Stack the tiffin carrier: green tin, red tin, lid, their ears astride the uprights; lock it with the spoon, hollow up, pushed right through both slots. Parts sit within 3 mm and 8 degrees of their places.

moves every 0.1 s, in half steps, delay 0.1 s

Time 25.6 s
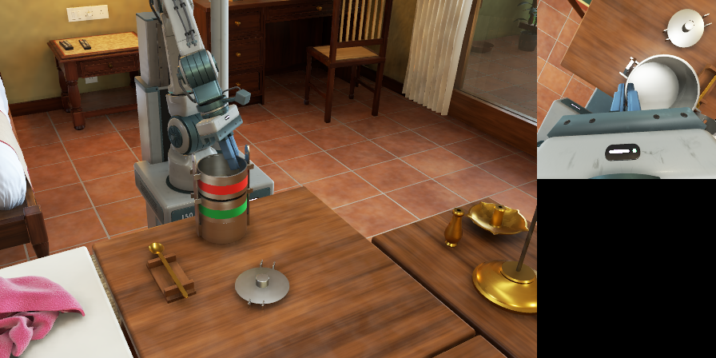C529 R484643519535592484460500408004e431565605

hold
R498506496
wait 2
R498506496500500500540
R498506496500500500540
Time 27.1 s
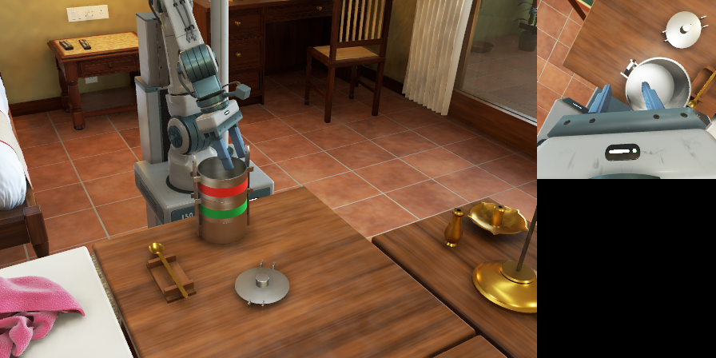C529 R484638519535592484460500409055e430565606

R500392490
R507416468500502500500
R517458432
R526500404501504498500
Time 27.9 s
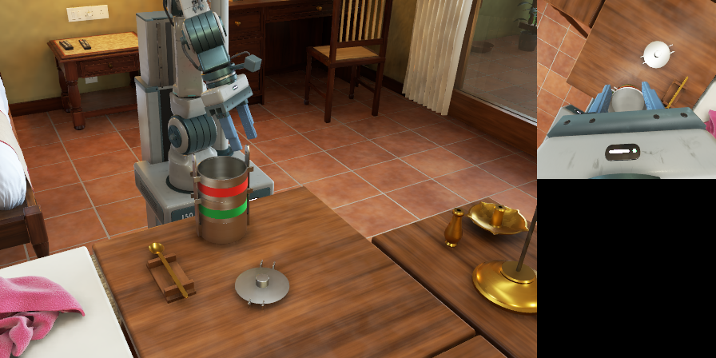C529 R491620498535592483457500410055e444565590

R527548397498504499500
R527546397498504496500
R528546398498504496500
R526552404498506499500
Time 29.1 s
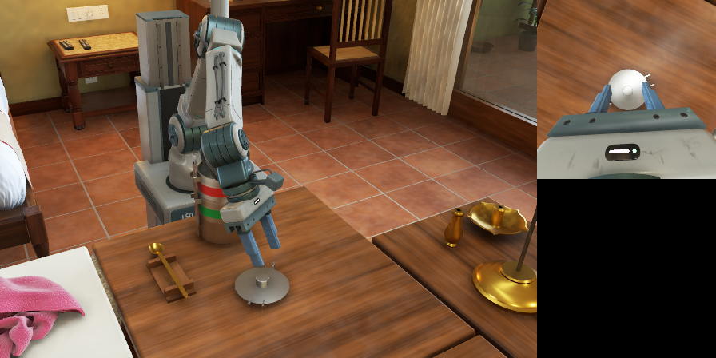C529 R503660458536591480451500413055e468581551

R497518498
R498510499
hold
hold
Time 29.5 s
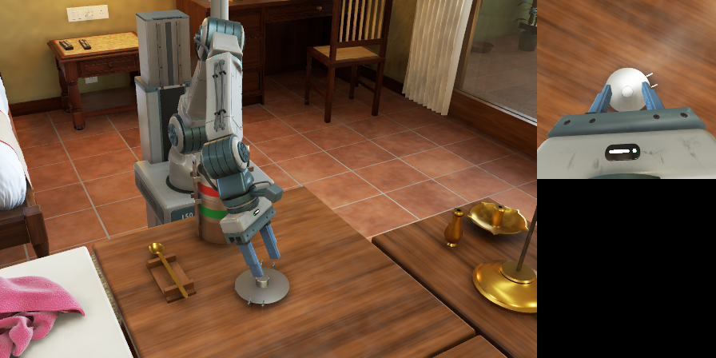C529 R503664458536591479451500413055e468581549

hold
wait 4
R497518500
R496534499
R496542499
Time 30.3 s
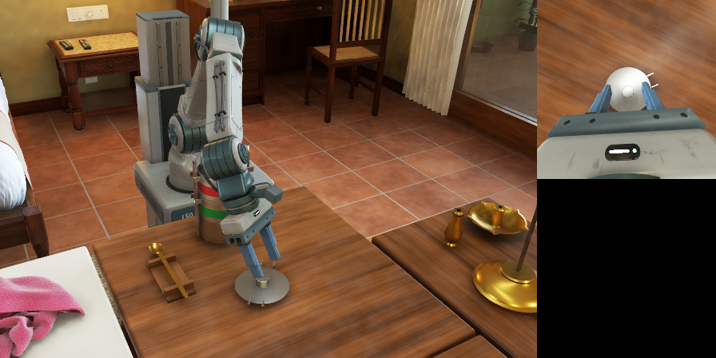C529 R503666459536591479451500413055e468581549

R497536498
R497528500
R496524499
R498518499
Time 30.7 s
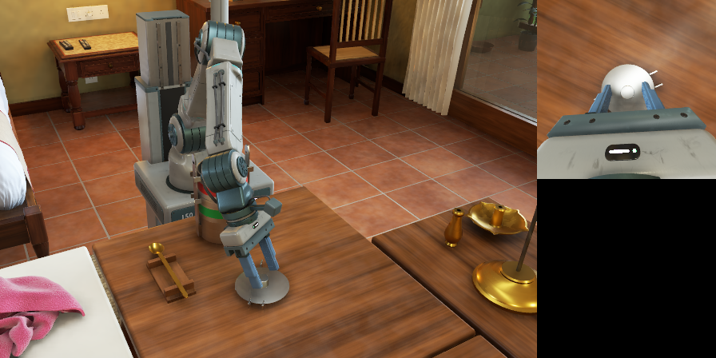C529 R503673459536591479451500413055e468583547

hold
hold
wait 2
R498504499501500498460
R498504499501500498460
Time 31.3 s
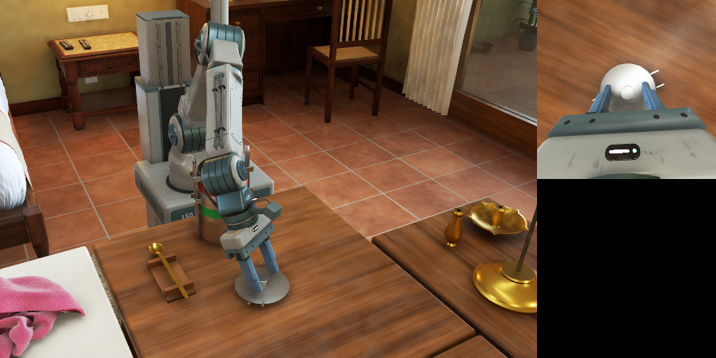C529 R503674459536591479451500413055e468583547

R497504498502500501460
R498502499502500501475
hold
hold
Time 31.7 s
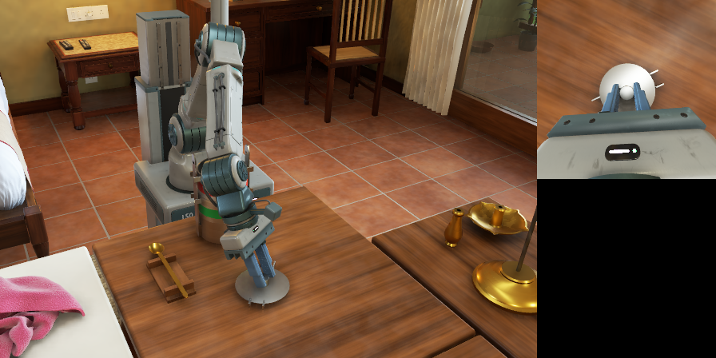C529 R503674459536591480451500413025e468584546

R498488499
R498462499
R497428498e513476543
R497404498e510474549
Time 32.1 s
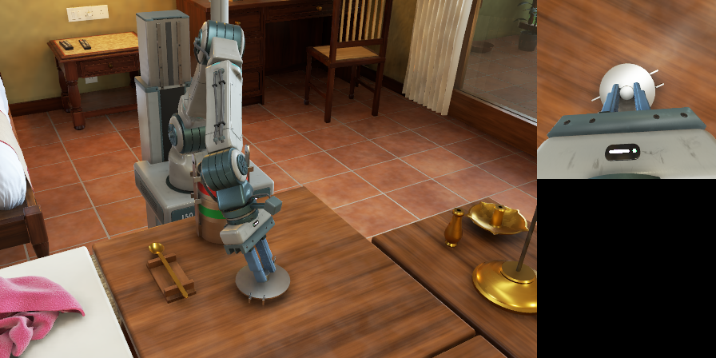C529 R503669459536591480451501413025e468583547

R498388496
R498384499
R497384498
R497386498
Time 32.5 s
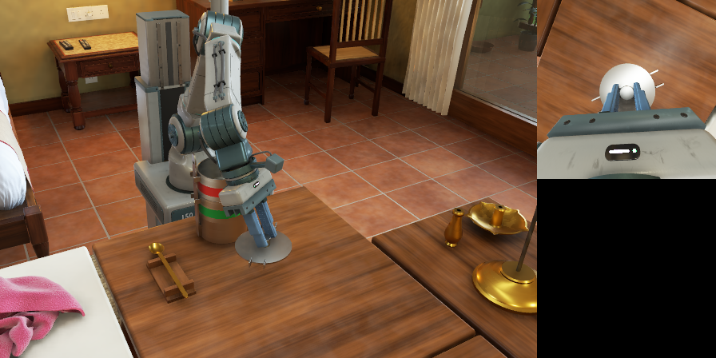C529 R503646459536591480451500413025e467579553

R498386496
R498384499500502500500
R491396511500508500500
R481414531500520500500
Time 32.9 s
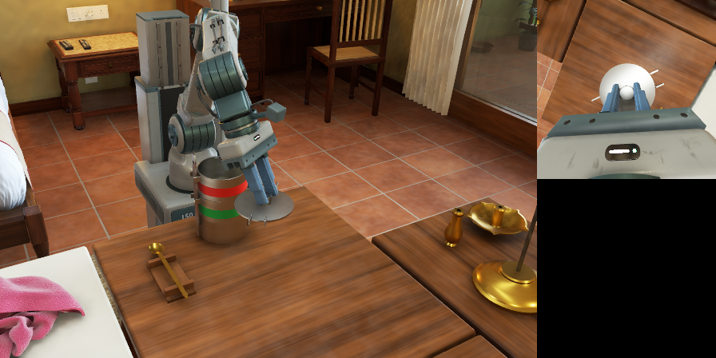C529 R503623459535591480450500413025e465577555

R472444549500532500500
R468474561500538500500
R464498566500540500500
R463504567500540500500
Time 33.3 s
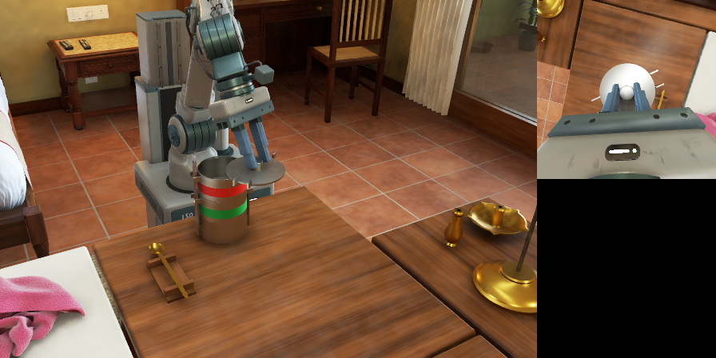C529 R497613470530591472432500426025e461571566

R464504566500540500500
R464504566502540501500
R464504566503540500500
R463502567503540500500
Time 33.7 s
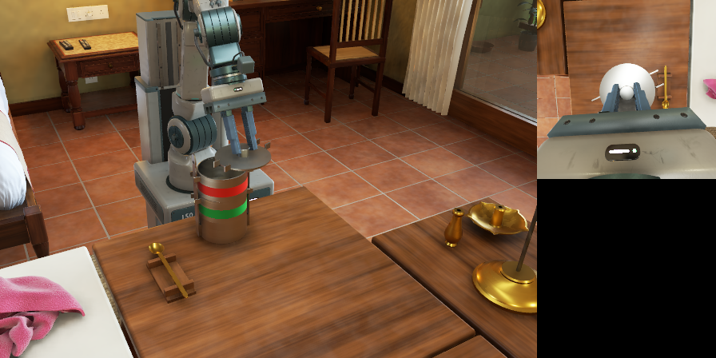C529 R490613483521591464414500449025e451566584

R463502567502540501500
R464502566502540501500
R465504564500538500500
R466504560500536500500
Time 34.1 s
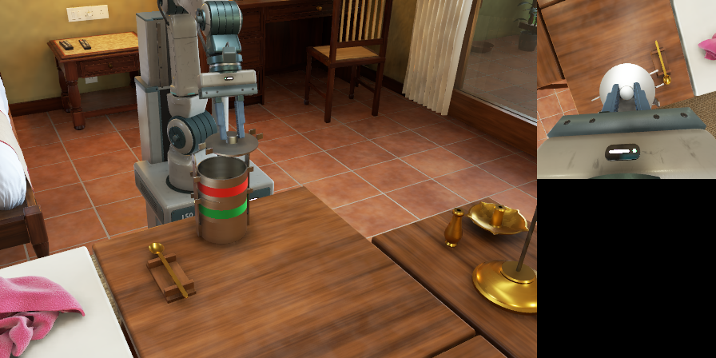C529 R483613497510591460403500474025e438564597

R473512548502530501500e463506532
R482522529503518500500
R491526511503508500500
R496518502
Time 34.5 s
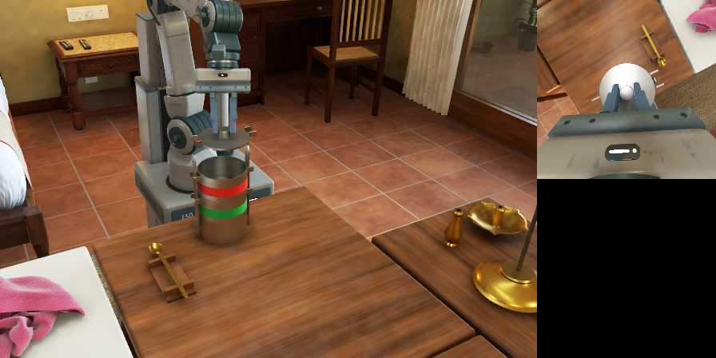C529 R478616506503591459400500491025e429565604

R498508499
hold
hold
hold
R494514495500502500500
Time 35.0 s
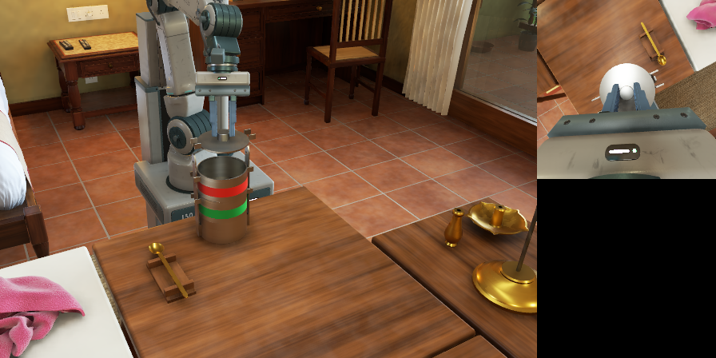C529 R478617506503591459400500492025e429566604

R489526494498502499500
R492536494498502499500
R495538496
R498544496
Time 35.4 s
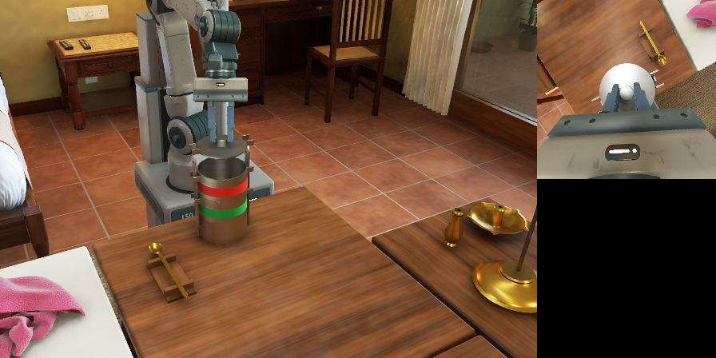C529 R477621506503591459400500493025e428566604

R497546498
R497540498
R498532499
R500524497
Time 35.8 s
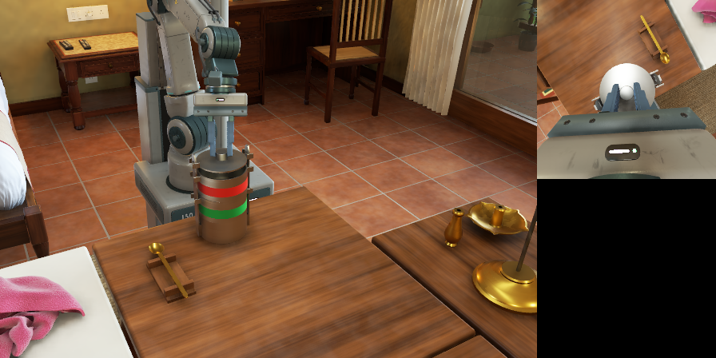C529 R477629506503591458400500493025e429565604

R500520497
R498512496
R497508498
hold
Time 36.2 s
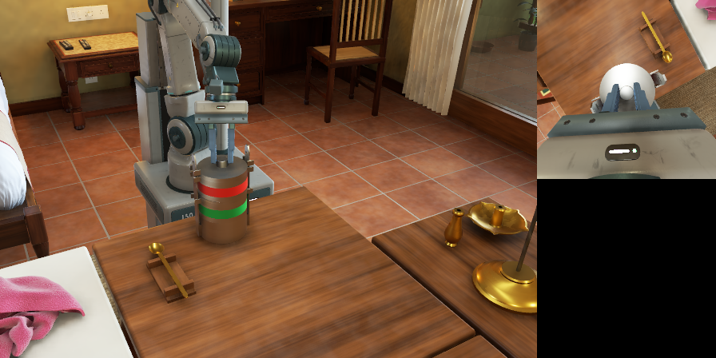C529 R477633505503591458400500493025e430565604

hold
R497506498502500501531
hold
hold
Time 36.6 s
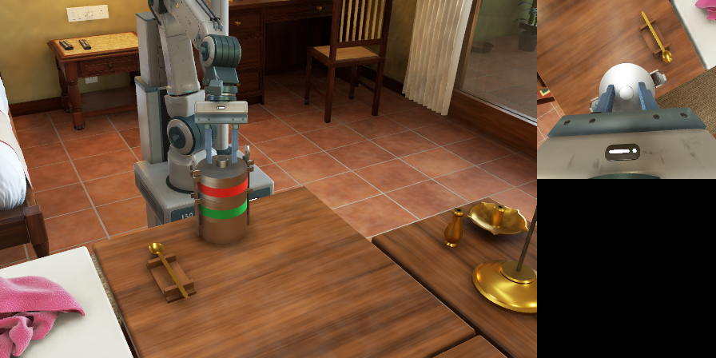C529 R477633506502591459400499493055e430565604

hold
R498490496
R500464497
R495436494498498499500
R485414486497496498500
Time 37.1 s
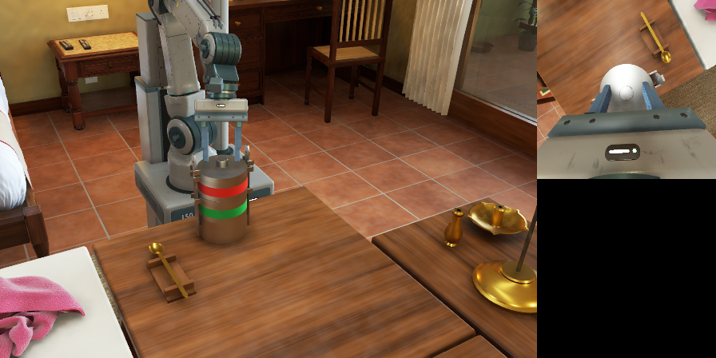C529 R477630505502591459400499493056e430565604

R466428471491488495500
R443464453486478495500
R425504440481470495500e465506509
R420526433479468494500e462508501
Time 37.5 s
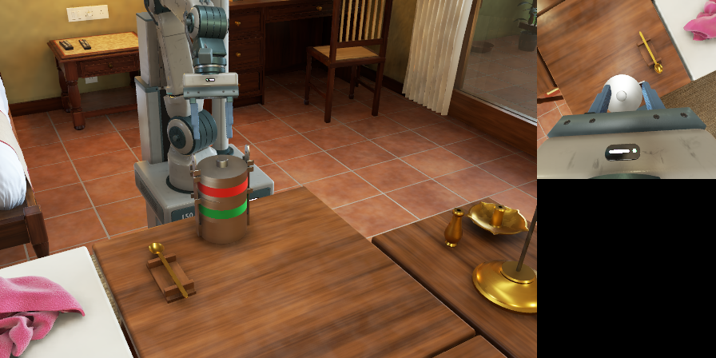C529 R471617501508588454401501485056e426566606

R422534434478468493500e458510495
R420536433478468493500e456512489
R426544435479470494500e446514481
R431558442482474494500e436520475
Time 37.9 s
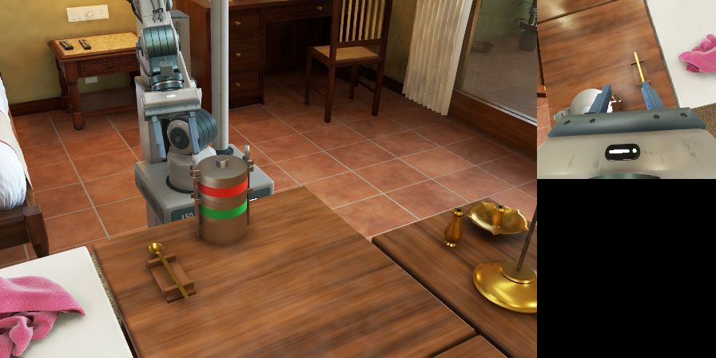C529 R456622488523580445407502464056e417568603

R447578457485480496500
R467596474490488497500
R486606489496494499500
R495610496
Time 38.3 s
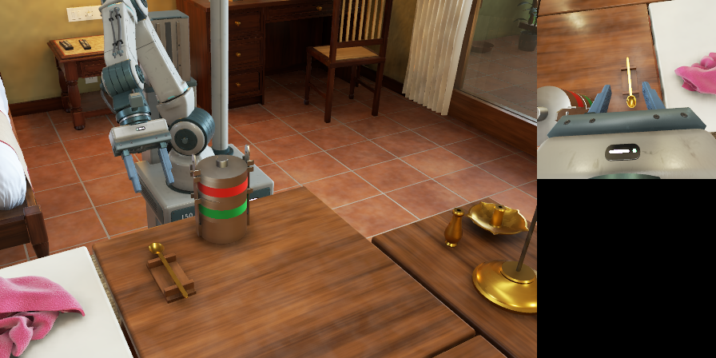C529 R446637480534574441413500450056e403573595

R497606498
R497600498
R497582498
R497558498
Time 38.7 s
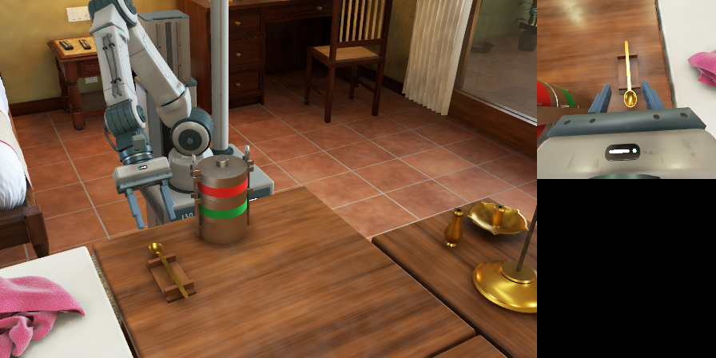C529 R445658479534573441414500449056e398577586

R498532499
R497516498
hold
R498502496
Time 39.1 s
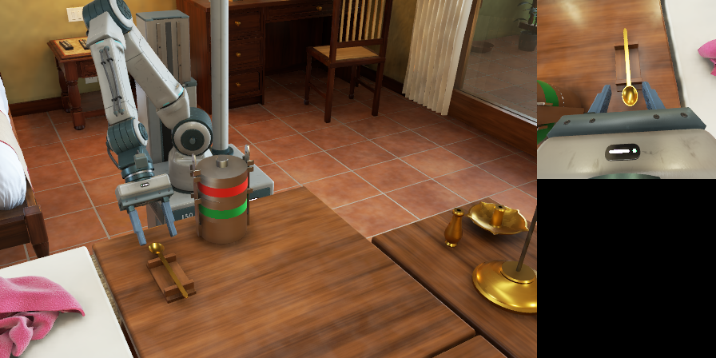C529 R445666480534573441414500450056e396578582

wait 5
R498500496
hold
hold
R498500496
hold
hold
R496522495
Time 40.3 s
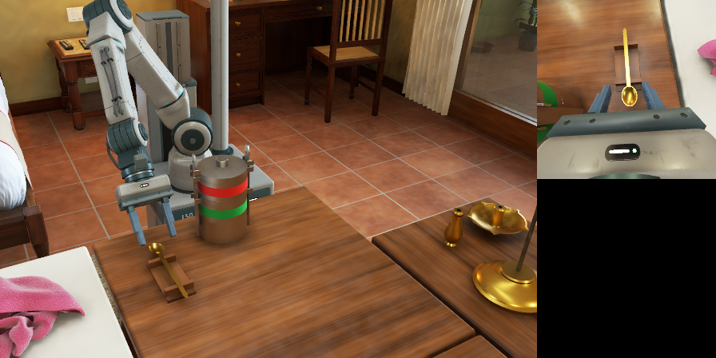C529 R445666479534573441414500450056e396578582

R493540492
R495544491
R496532495
R498520499
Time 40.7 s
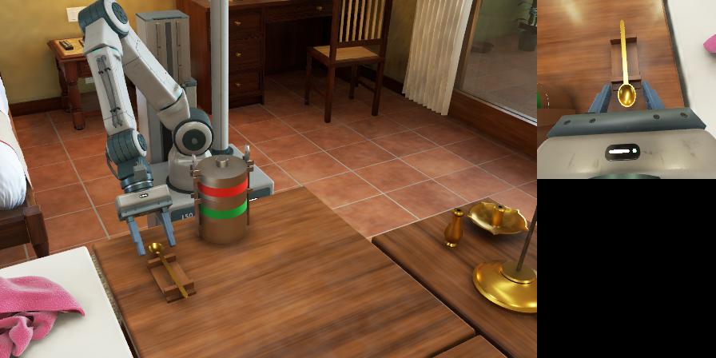C529 R444673478534573441414500450056e395580578

R498510499
hold
hold
R498502496498498499460
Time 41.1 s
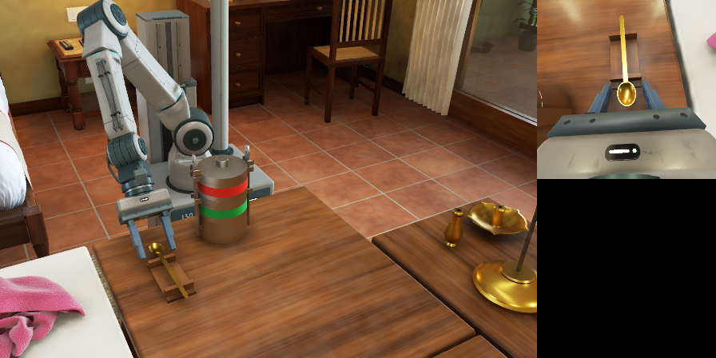C529 R444675479534573441414500450056e394581576

R498502496498498499460
R497502498500500500462
hold
hold
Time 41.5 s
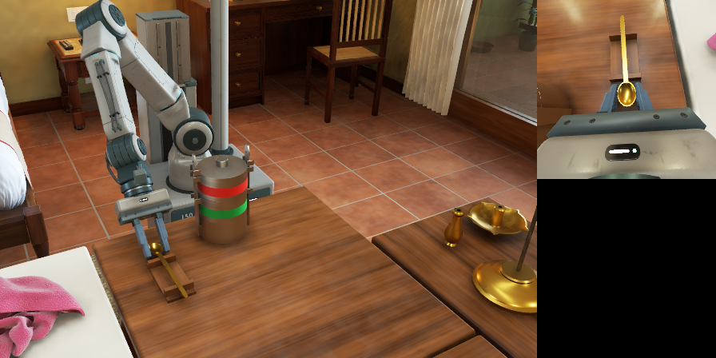C529 R444675478534573441414500449030e393581576

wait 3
R500498497
R500488497e531464509
R500472497e531448509
R497456498e531434512
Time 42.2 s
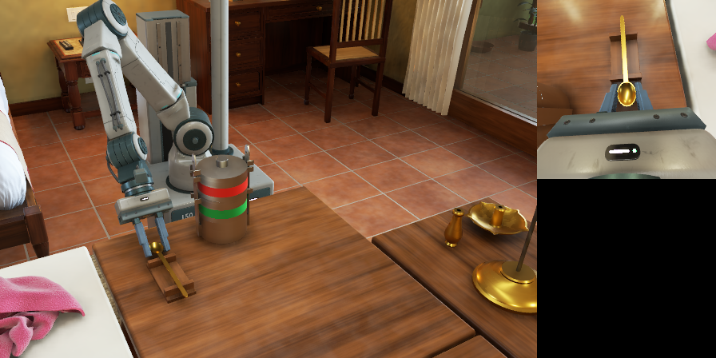C529 R445674478534573441414500449030e394580577

R497448498e535430517
R497446498e535430517
R500450497e535430514
R500454497e534432511
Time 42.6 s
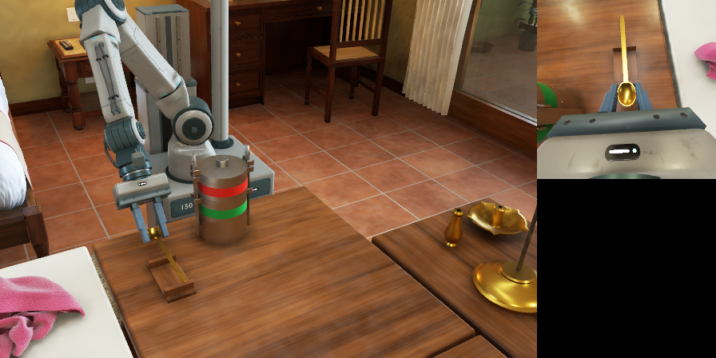C529 R444664479534573441414500449030e394571577

R500458497e534432509
R498458496e534432509
R500454497e534432511
R500456497e534432511
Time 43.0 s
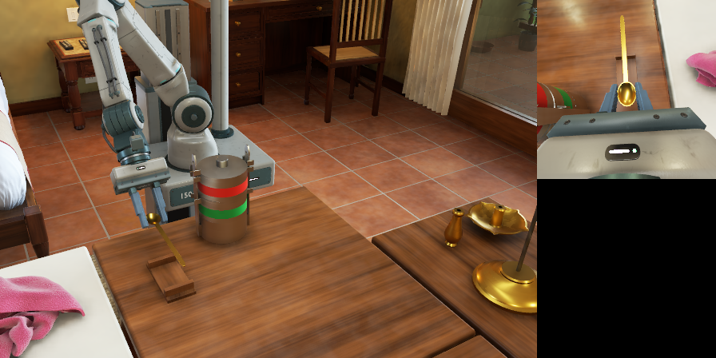C529 R444655479534573441414500449030e394562577

R498458499e535432510
R498466496e535434504
R498478496e534442501
Re535460504
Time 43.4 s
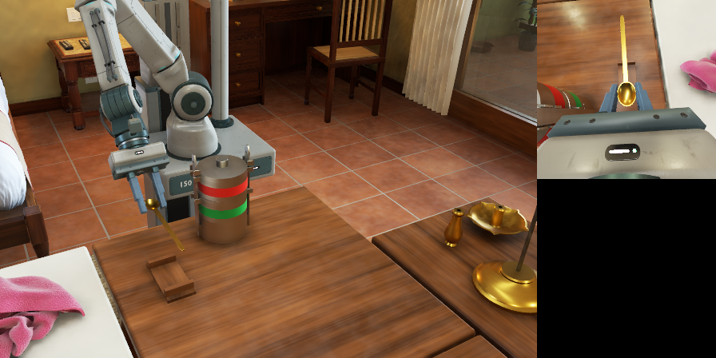C529 R445646479534573441414500449030e394553577

R497500498
hold
hold
hold
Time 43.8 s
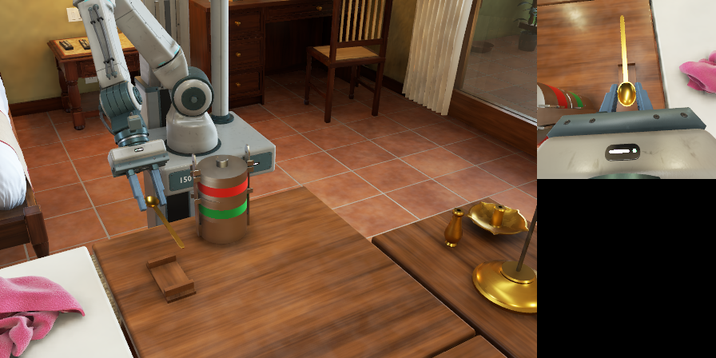C529 R445645479534573441414500449030e393551576

R492496497498490499500
R485492496498480499500
R478490496501470498500e460524519
R476488494501464498500
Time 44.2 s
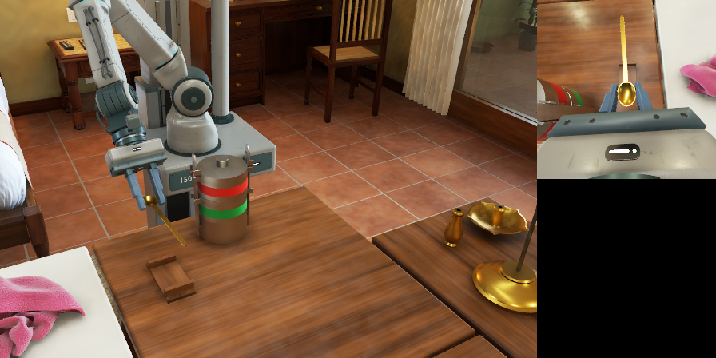C529 R443644479538573443417500444030e388555577

R476486494500460500500
R471486495498460499500
R471486495500460500500
R471486495500460500500
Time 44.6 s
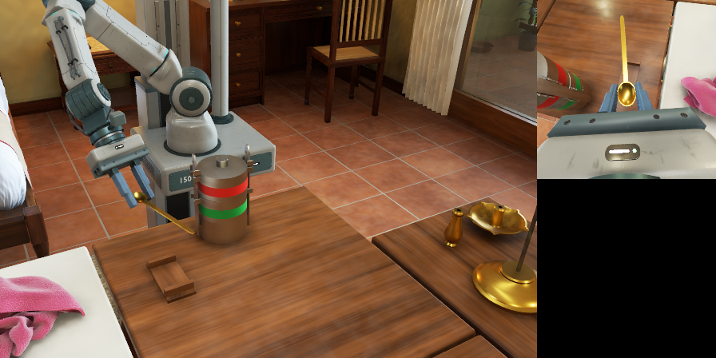C529 R439642478552573455435500424030e373568578

R471486495500460500500
R471488498500460500500
R471488498500460500500
R468488498500460500500
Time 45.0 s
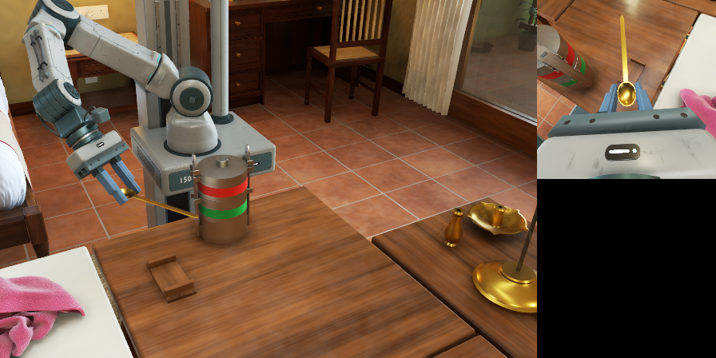C529 R433639478562573472458500409030e365581574

R468488498501462498500
R467488497501462498500
R470488497500460500500
R470488497500460500500
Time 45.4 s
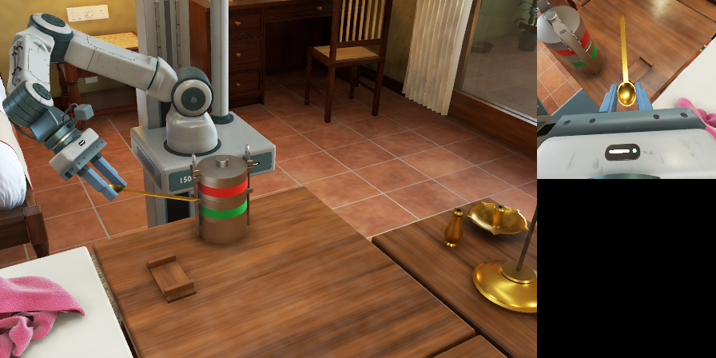C529 R427636478568573490484501401030e362590567

R468488498500460500500
R467488497500460500500
R465488496500460500500
R468488498500460500500
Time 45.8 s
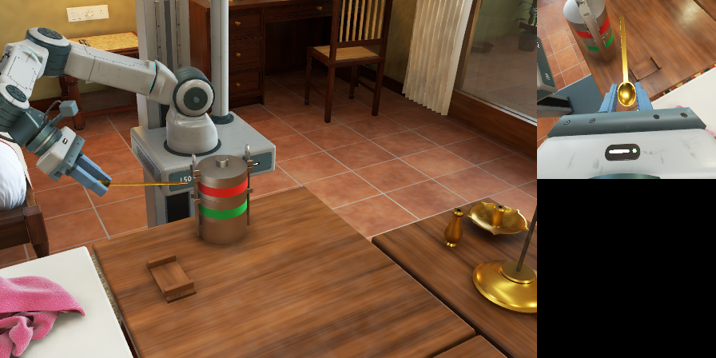C529 R421633479568573509512500401030e364595558

R480490502500464500500
R495492506500468500500
R513496510500480500500
R520500510
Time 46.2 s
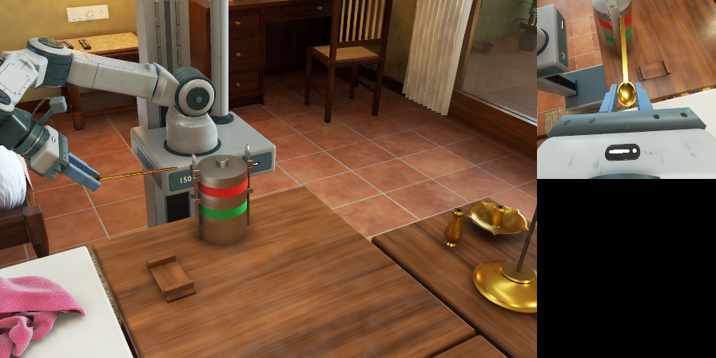C529 R417631479563573525537500407030e367598550

R517500508500498500500
R507500501
hold
R498502496
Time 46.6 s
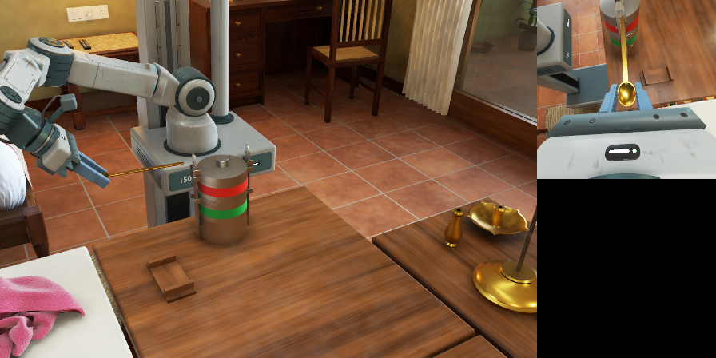C529 R421631482562573528541500409030e368597550

hold
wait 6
R502504501501500498500
R505508506
R507510508
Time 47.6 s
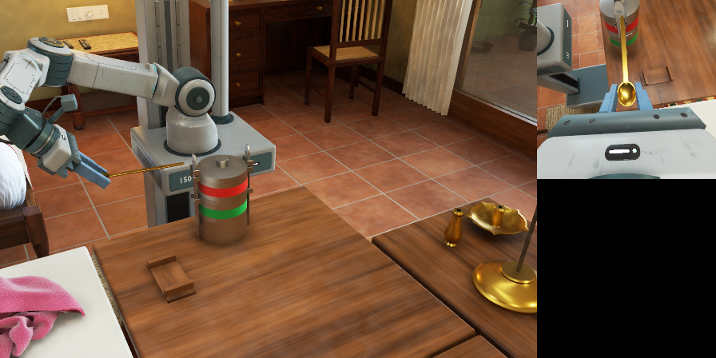C529 R421631482562573528541500409030e368597550

R505508506501498498500
R508504503
R510502503
R512500501
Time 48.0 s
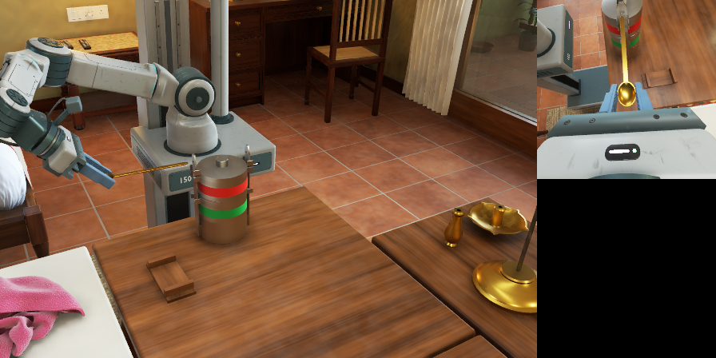C529 R423632484563572529541501409030e367598551

R510500503
R509502502
R509502502
R506502499e503472515
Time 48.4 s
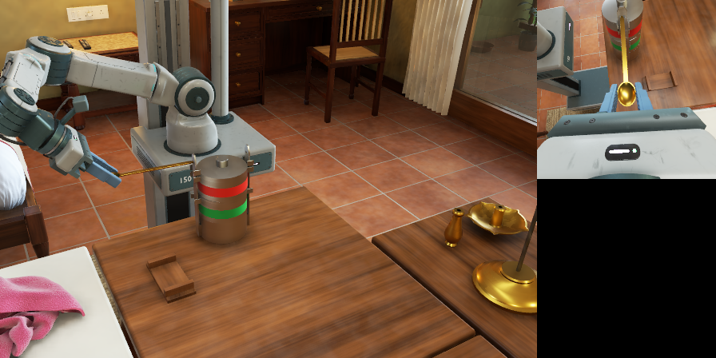C529 R426632485562572529541501409030e366597552

R503500500e503470515
hold
hold
hold
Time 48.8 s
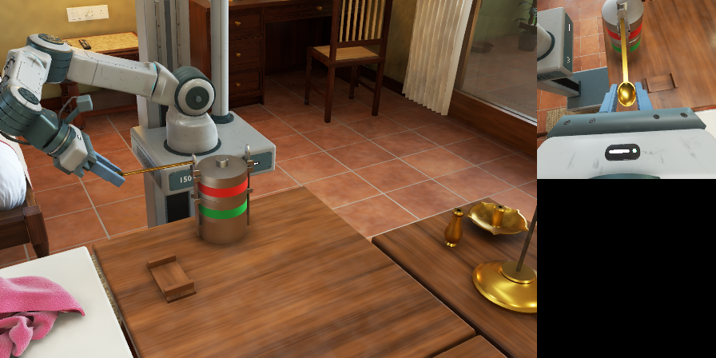C529 R427632486563572529541501409030e367596552

R509502502
R523502510500502500500
R544502519
R559500525
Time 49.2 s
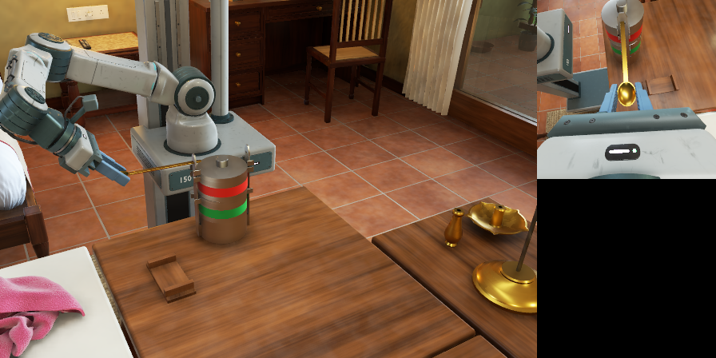C529 R430632487563573529541501409030e366596553

R570500527
R570500527
R560500524
R548502520
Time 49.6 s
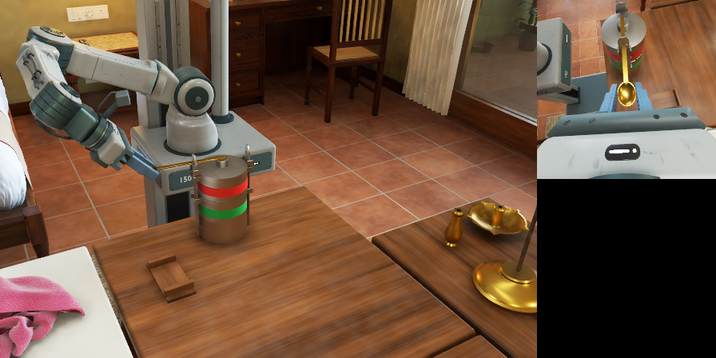C529 R444632493562573528541501409030e367593555

R535502514
R525500510
R516500505
R513500503501500498500
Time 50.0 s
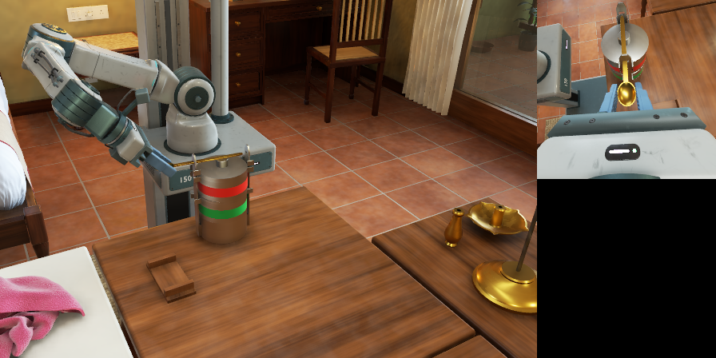C529 R451632497563573528541501409030e367591555

R510502503
R510502503
R507502501
R506500499
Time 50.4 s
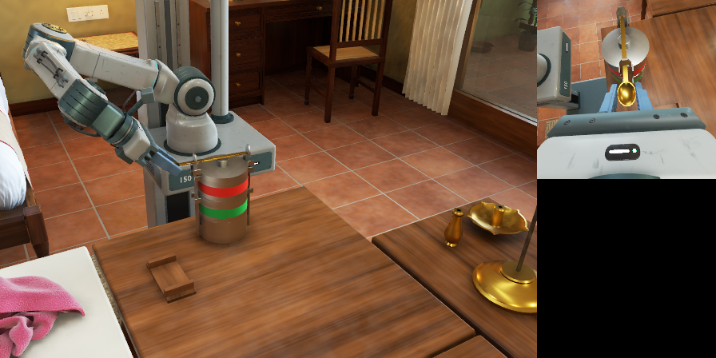C529 R454632498563572529540501409030e368591555

hold
R501502498
R501502498
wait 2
R497502498
R494504495
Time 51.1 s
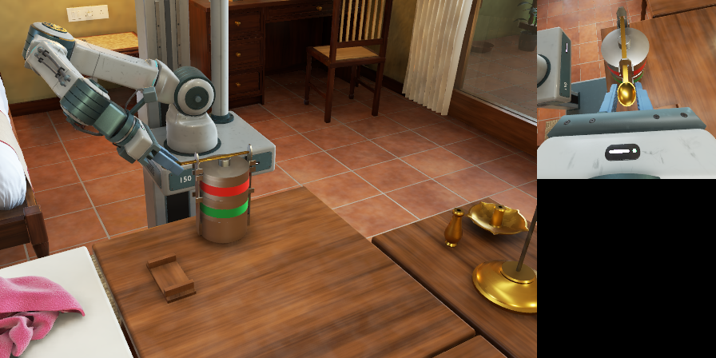C529 R454632498563572529541501409030e368590555

R492502494
R491502493
R489502494
R488502493
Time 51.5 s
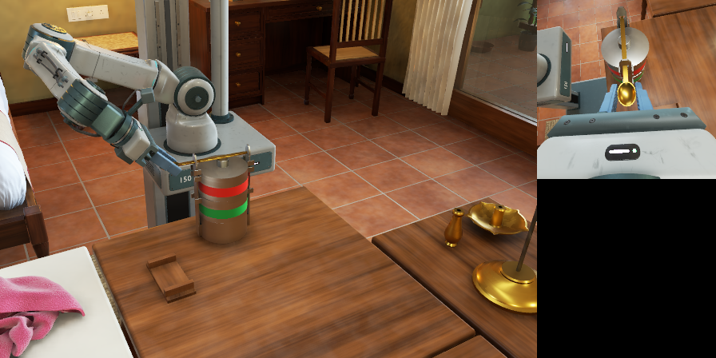C529 R453632497563572529541501409030e368591555

R483502492
R482502491
R486502492
R492500494
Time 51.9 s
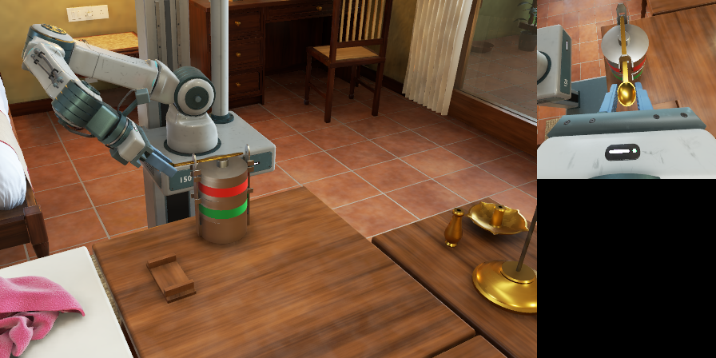C529 R451632496563572529541501409030e367591555

hold
hold
hold
R498500496499500502500
R500500497
